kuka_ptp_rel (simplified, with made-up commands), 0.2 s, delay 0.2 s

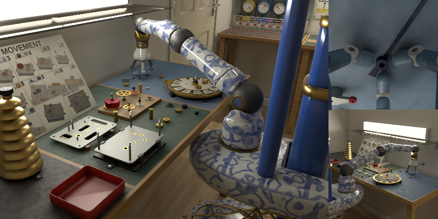R joints 15 60 -29 38 24 86 143, 636 -257 784, 1 0 -100, -100 -9 0, 25, tips 0 -21 133, 18 11 132, -18 10 133. Torso joints 320. Base. Camera -139 982 1269, 42 -81 -41, -88 -47 2

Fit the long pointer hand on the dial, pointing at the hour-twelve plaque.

PTP_REL {A1 0.04, A2 0.49, A3 0.08, A4 -0.16, A5 0.07, A6 -0.31, A7 0.06}
GRIP(25.6)
